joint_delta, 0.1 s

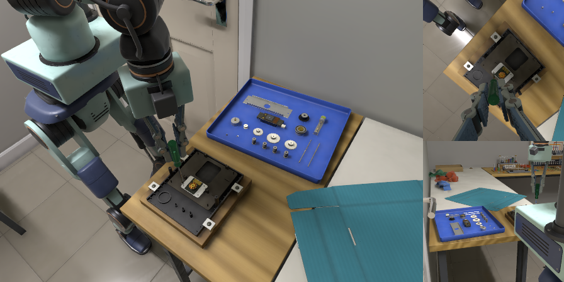R joints 69 42 71 119 -50 56 -117, 430 -99 170, 1 0 -100, 57 82 0, 16. Torso joints 388. Base. Camera 701 -335 585, -39 52 -75, 84 54 -6

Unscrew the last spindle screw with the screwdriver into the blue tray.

R506494509497509507494484 B500500500
